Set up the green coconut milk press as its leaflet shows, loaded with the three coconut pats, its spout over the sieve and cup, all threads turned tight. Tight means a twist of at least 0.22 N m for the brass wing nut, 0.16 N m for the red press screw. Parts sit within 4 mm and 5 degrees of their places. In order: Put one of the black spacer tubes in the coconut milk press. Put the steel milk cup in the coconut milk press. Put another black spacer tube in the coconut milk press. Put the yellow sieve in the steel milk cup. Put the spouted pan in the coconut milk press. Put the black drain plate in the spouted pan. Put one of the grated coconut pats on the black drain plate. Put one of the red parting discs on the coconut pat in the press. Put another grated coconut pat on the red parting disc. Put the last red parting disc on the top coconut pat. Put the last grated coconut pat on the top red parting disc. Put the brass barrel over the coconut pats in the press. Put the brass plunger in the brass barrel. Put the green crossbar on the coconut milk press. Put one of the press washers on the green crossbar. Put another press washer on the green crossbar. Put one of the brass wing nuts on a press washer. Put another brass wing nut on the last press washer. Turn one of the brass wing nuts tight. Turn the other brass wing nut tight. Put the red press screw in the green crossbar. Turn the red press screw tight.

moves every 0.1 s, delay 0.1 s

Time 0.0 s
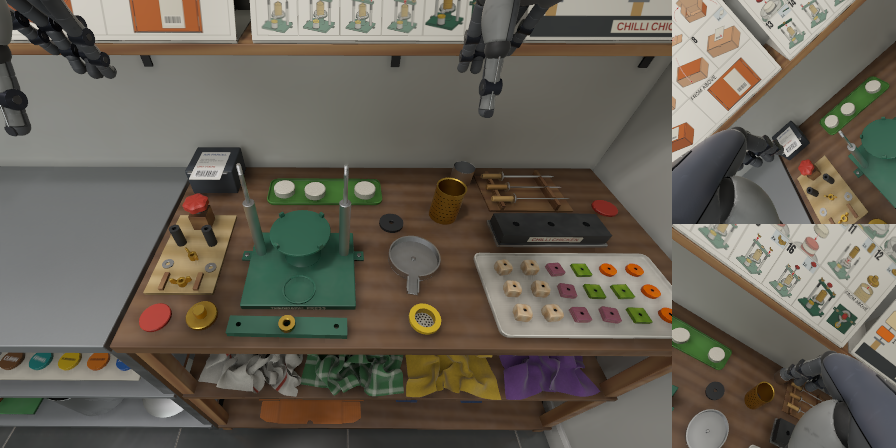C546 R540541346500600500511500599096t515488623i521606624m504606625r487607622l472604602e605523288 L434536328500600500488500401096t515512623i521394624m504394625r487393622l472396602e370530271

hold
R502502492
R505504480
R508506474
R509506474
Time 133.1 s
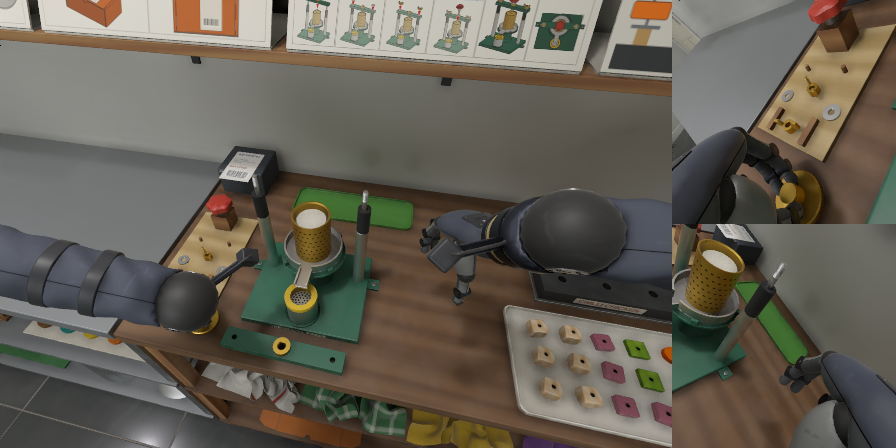C546 R540601322500600500477500597080t516499625i524594626m506594625r490540566l479539560e624553277 L437638322500600500574500433014t516469624i524438625m506441625r491460558l479461553e383556299

L502489502
R500500500 L506478505t500489497r499499499l500499499
L513468511t501487496i499506498m500506497
L521461515t500489497m500505498r499499499l500499499e511481512
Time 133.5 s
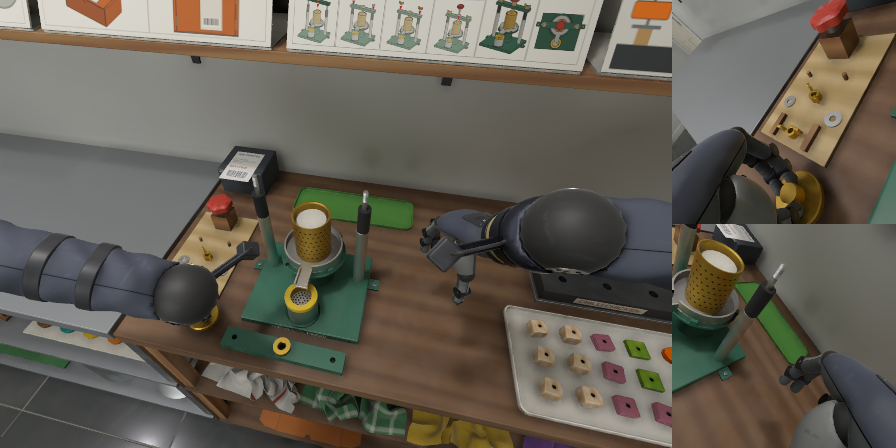C546 R540601322500600500477500597080t516499625i524594626m506594625r490540566l479539560e624553277 L438632323500600500574500433014t516468624i524438625m506441625r490459557l479459552e384553300

L525458517t501488496m500506497r500498499l500499499e518477516
L526458518t501486496i499507498m500507497e520477516
L527459516t501485496e521478515
L529460514e526471515
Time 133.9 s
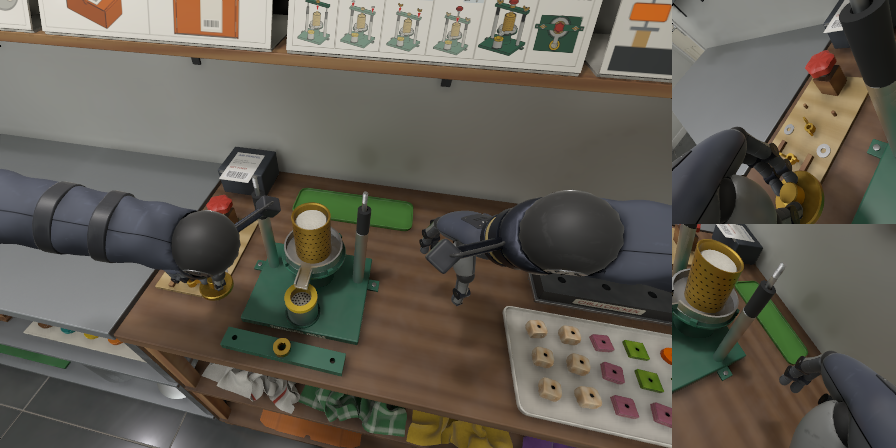C546 R540602322500600500477500597080t516499625i524594626m506594625r490540566l479539560e624553277 L449615331500600500574500433014t516468624i524438625m506441625r490457556l478458551e392544307

L531460511i499508497e530458512
L532460508e533454508
L534462504e535455504
L537465502e536463504
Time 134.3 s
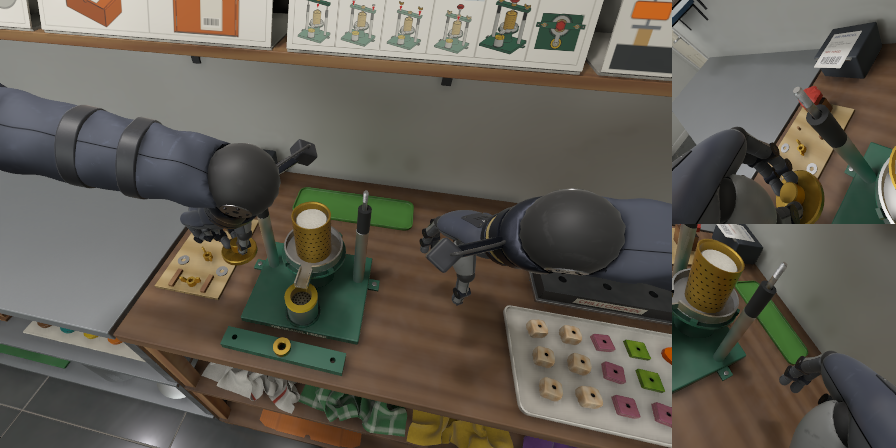C546 R540602322500600500477500597080t516499625i524594626m506594625r490540566l479539560e624553277 L462597335499600500574500433014t516468624i524438625m506441625r490457556l478458551e407525311

R500500500 L539471505e540468503
L541477512e541475504
L538489521e538490507
L533501528e533502510
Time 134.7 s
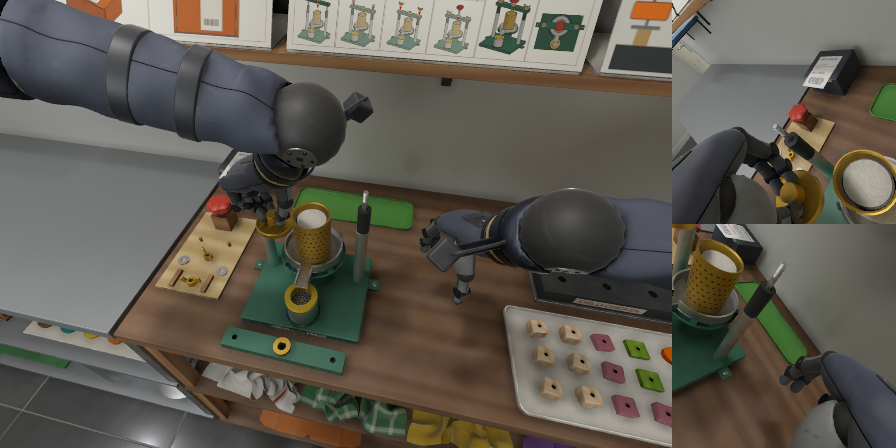C546 R540602322500600500477500597080t516499625i524594626m506594625r490540566l479539560e624553277 L480586339499600500574500433014t516468624i524438625m506441625r490457556l478458551e425515313

L522509525
L512511517
L504507508
hold
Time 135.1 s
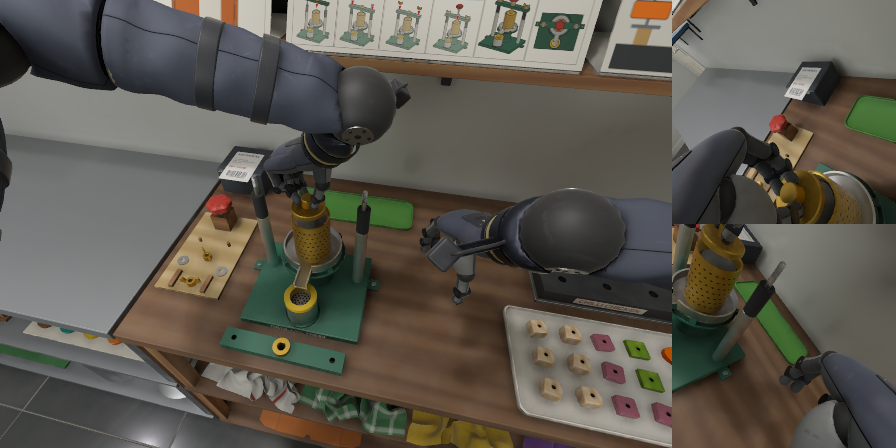C546 R540602322500600500477500597080t516499625i524594626m506594625r490540566l479539560e624553276 L488590348499600499574500433014t516468624i524438625m506441625r490457556l478458551e432518316

hold
hold
L500500500
L500502499
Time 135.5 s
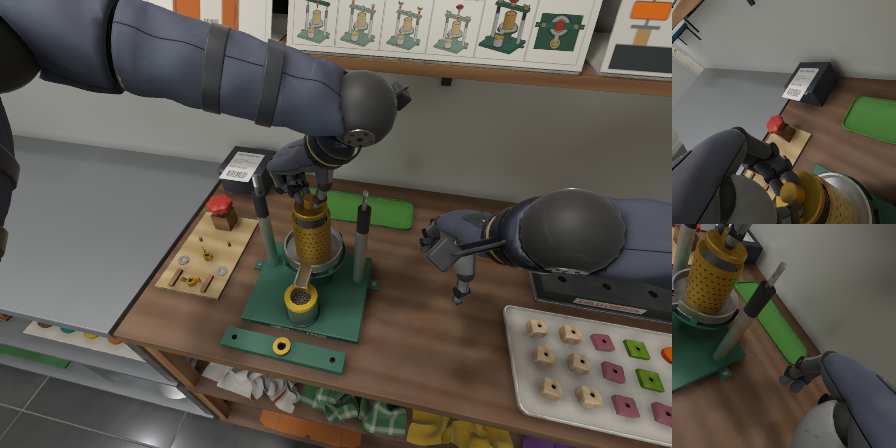C546 R540602322500600500477500597080t516499625i524594626m506594625r490540566l479539560e624553277 L488590349500600500574500433014t516468624i524438625m506441625r490457556l478458551e432519316

L500503497501500500500
L500504497
L500504497501500501500
L500505499
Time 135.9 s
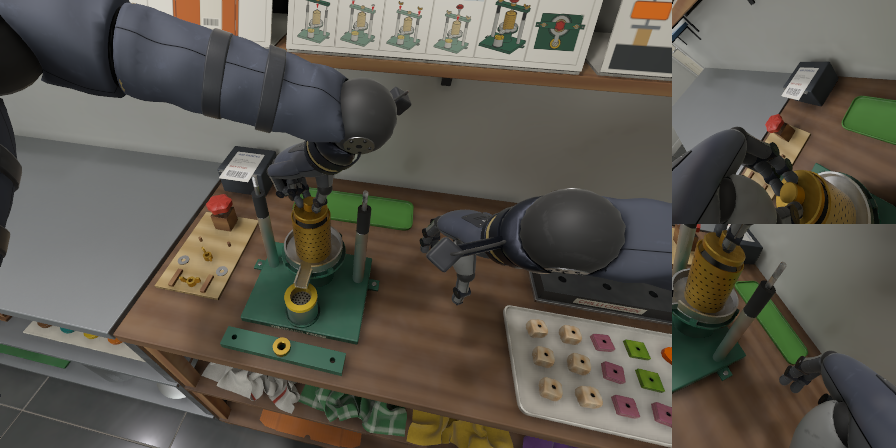C546 R540602322500600500477500597080t516499625i524594626m506594625r490540566l479539560e624553277 L488592348499600501574501433014t516468624i524438625m506441625r490457556l478458551e433519317

L500505500
L500504500
L500503499
hold
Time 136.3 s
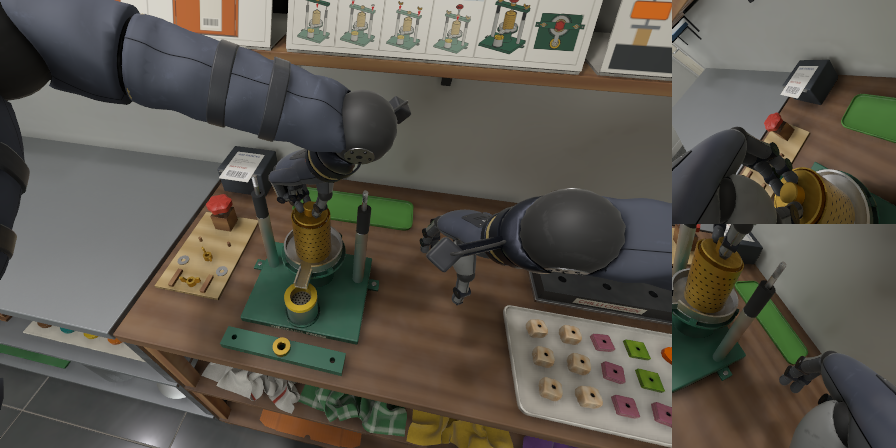C546 R540602322500600500477500597080t516499625i524594626m506594625r490540566l479539560e624553276 L488594348499600501574502433014t516468624i524438625m506441625r490457556l478458551e433520317

hold
L500499500
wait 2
L499500500
L499502500t500491498i499505499m500505498
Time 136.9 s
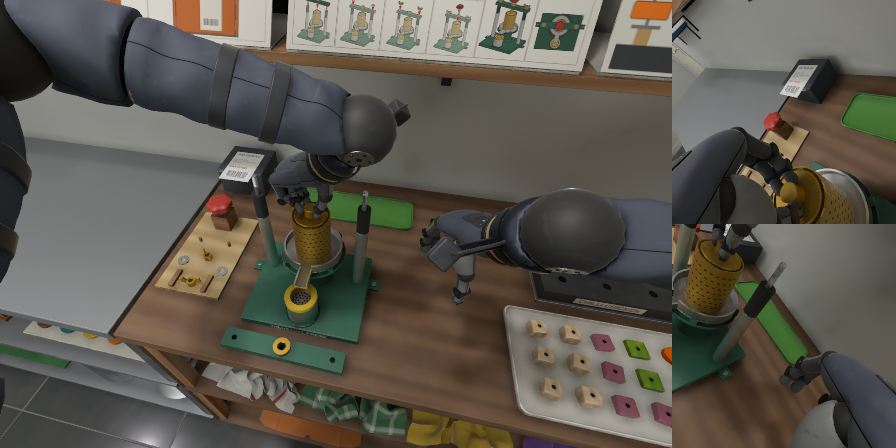C546 R540602322500600500477500597080t516499625i524594626m506594625r490540566l479539560e624553277 L488595348499600501574502433014t516468624i524438625m506441625r490457556l478458551e433521317

L500501499t500498500i500501500m500501500
Lt500501500i500499500m500499500
Lt500502500i500498500m500497500
Lt500503499i500496499m500496499
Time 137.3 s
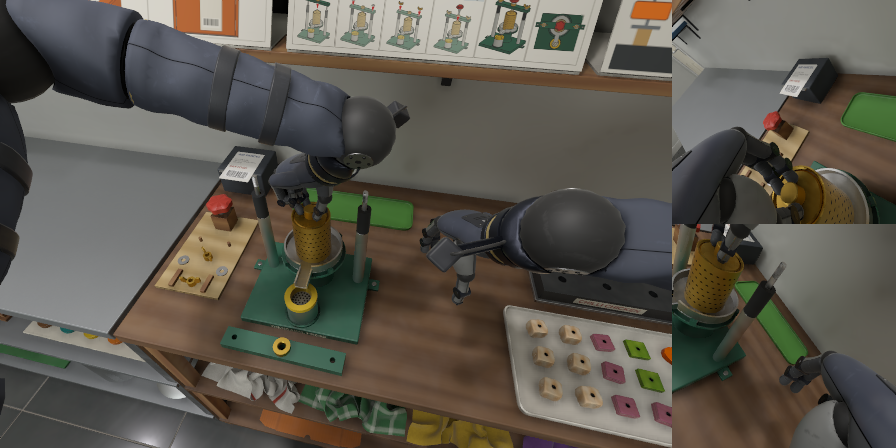C546 R540602322500600500477500597080t516499625i524594626m506594625r490540566l479539560e624553277 L488595348499600501574502433018t515470624i524436625m506439626r490457556l478458551e433521318

Lt500506500i500494500m500492500r500501501l500501501
Li500494500m500492500r500501502
Li499497500r500502506l500501504
Lr500501504l501501503
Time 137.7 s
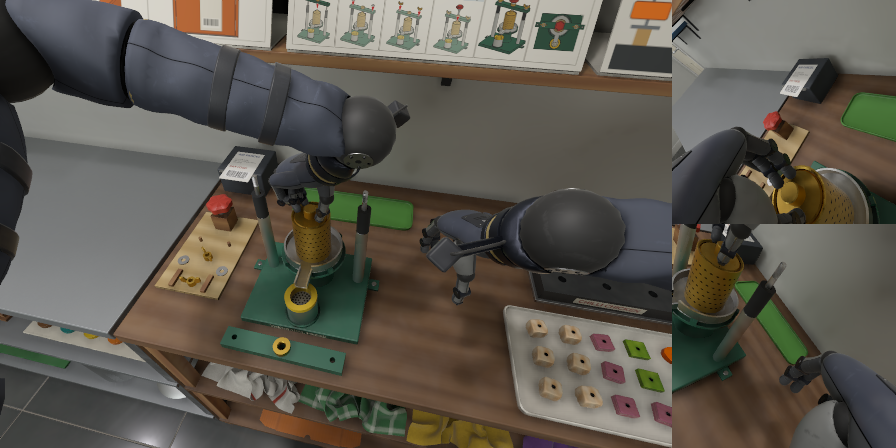C546 R540602322500600500477500597080t516499625i524594626m506594625r490540566l479539560e624553277 L488595348499600501574502433030t515475624i524430625m506430625r490459558l478459552e433521318

Ll501501506
Lr500502503
Lr500502503l500501504
Lr500501503l500500502
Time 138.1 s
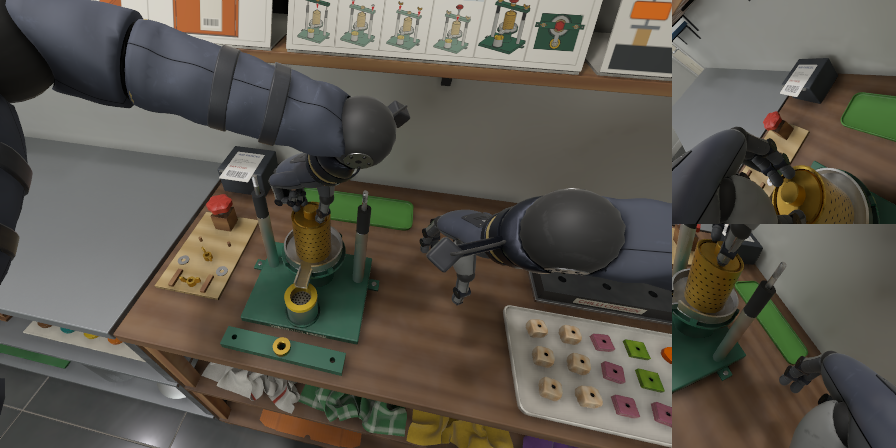C546 R540602322500600500477500597080t516499625i524594626m506594625r490540566l479539560e624553277 L488595348499600501574502433031t515476624i523430625m506430625r490461563l478461558e433521318

hold
Lr500499501
Lr500499501
Lr500499501
R495501498499499499500m500499500 L500496500r500500501
R484504494498498496500t500507501i500497500m500496500r500500499l500500499 L499487499r500500501
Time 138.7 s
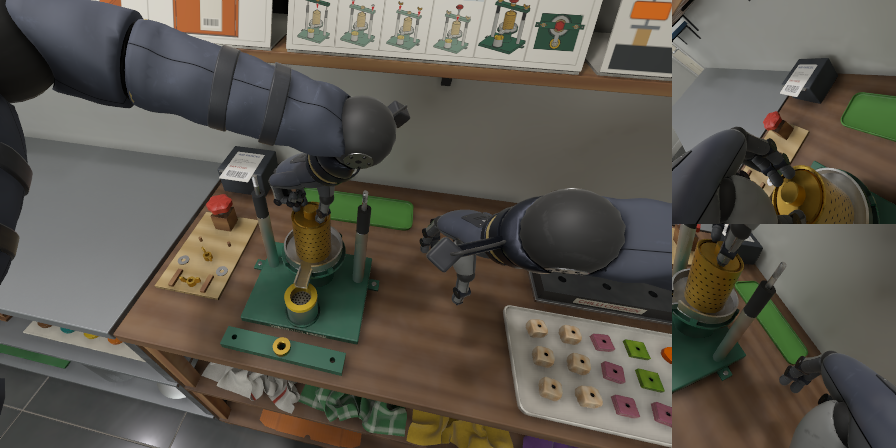C546 R539602322501600500477500597080t516499625i524594626m506594625r490540566l479539560e623553278 L488595348499600501574502433031t515476624i523430625m506430625r490460565l478461559e433521318

R472507489497498493500t499504500i500496500r500499500l501500500 L495481493500498500500
R463510485497498492500i500496500r500499500 L485482480500496499500
R459511482497498493500t500501499i500496500m500496500r500500501l500500501e454497543 L473487472499495499500e476488489
R458511480497498494500t500502500i500497500 L462495475499495500500e467492487
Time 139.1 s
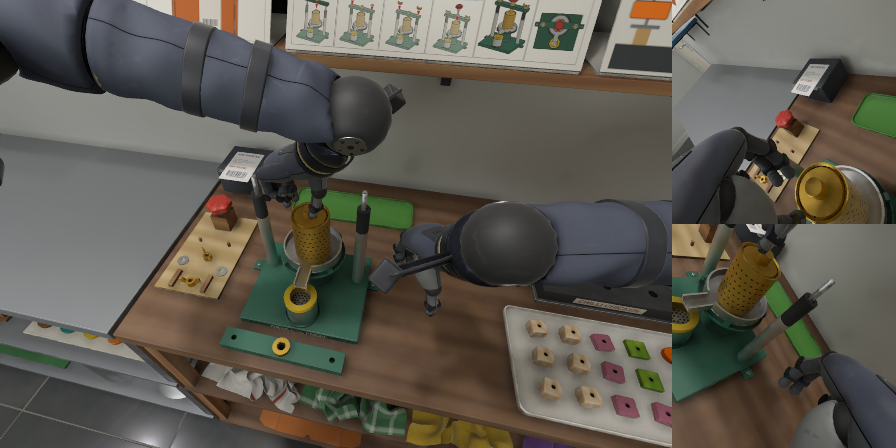C546 R525606316511599496474507596071t515503625i524589626m506590625r490540566l479539560e607552294 L482588340500600501577501437031t515476624i523430625m506430625r490460566l478461559e426516314

R459511480498498494500t500504500i500496500m500495500 L456503484500495500500e460500487
R459512481498498494500t500504500i500496500 L453510496499496500500e457507487
R459513482498498495500t500504500i500496500m501495500 L452513507499497500500e458511487
R459514482497498495500t500504500i500496500 L453517513499497500500e460515487
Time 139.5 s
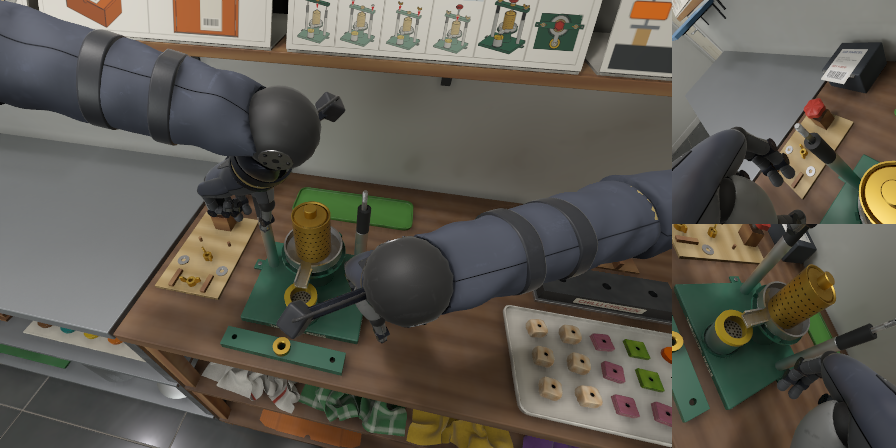C546 R508611307520598493472512595062t515508625i523585626m506584625r490540567l478539560e583554308 L462591338500600500581500441031t515476624i523430625m506430625r490460566l478461559e408518308

R459514482497498494500t500504500i500495500m500495500 L455519515500497500500e464516486
R460516484498498494500t500504500 L458521517500498500500
R460518488498498494500t500504500i500495500m500495500r500500499e447517505 L459523518500498500500
R461522495497498493500t500504500i500496500e450529499 L461526518
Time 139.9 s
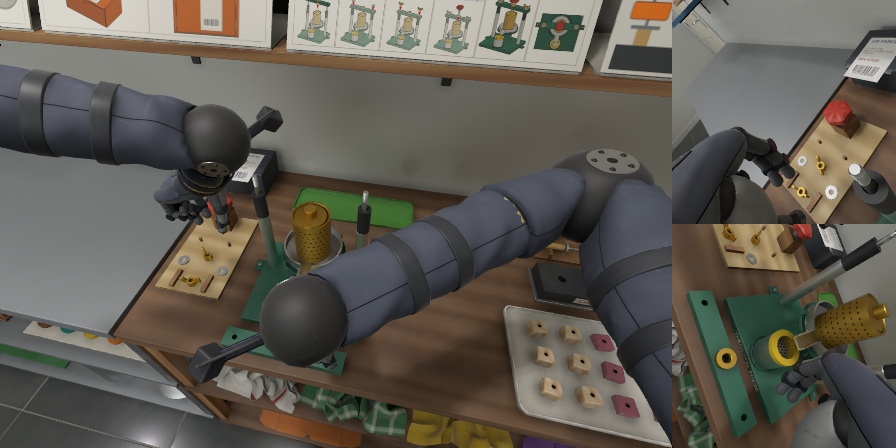C546 R490618301529595490471519594052t515512625i523579626m506579625r490540567l478539560e558558313 L444600345501600500583499445031t515476624i523430625m506430625r490460566l478461559e394526302

R466525501497498493500t500504500i500495500m500496500e460535495 L463529517
R477524507498497493500t500504500i500497500e473531493 L465531516501499501500e479529491
R487518509498498494500t500501500i500499500m500499500e485523494 L468535514501498500500e479537491
R495509506t500508499i500496499m500496499r500500499l501500499 L470538512e485532493
